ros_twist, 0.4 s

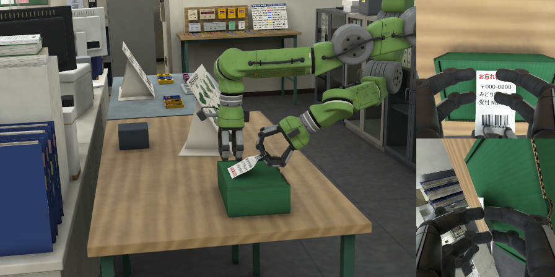R 562 56 127, 80 -20 -56, -49 30 -81, 0, tips 18 -8 130, 18 4 130, -18 14 130, -18 1 128. L 647 80 129, 5 0 -100, -1 -100 0, 24, tips 19 20 131, 18 -20 131, -18 -20 131, -18 20 130. Base. Camera 834 1628 605, -8 -96 -26, -100 9 -4

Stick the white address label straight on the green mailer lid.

right_twist: {linear: {x: -0.008, y: -0.002, z: -0.021}, angular: {x: 0.00, y: 0.00, z: 0.00}}
right_gripper: {position: 0.000}
right_thumb: {thumb_x: 0.000, thumb_y: 0.000, thumb_z: 0.000}
right_index: {index_x: 0.000, index_y: 0.000, index_z: 0.000}
right_middle: {middle_x: 0.000, middle_y: 0.000, middle_z: 0.000}
right_ring: {ring_x: 0.000, ring_y: 0.000, ring_z: 0.000}
left_twist: {linear: {x: -0.012, y: -0.048, z: -0.067}, angular: {x: 0.00, y: 0.00, z: 0.00}}
left_gripper: {position: 0.025}
left_thumb: {thumb_x: 0.000, thumb_y: 0.000, thumb_z: 0.000}
left_index: {index_x: 0.000, index_y: 0.000, index_z: 0.000}
left_middle: {middle_x: 0.000, middle_y: 0.000, middle_z: 0.000}
left_ring: {ring_x: 0.000, ring_y: 0.000, ring_z: 0.000}
cmd_vel: {linear: {x: 0.000, y: 0.000}, angular: {z: 0.000}}
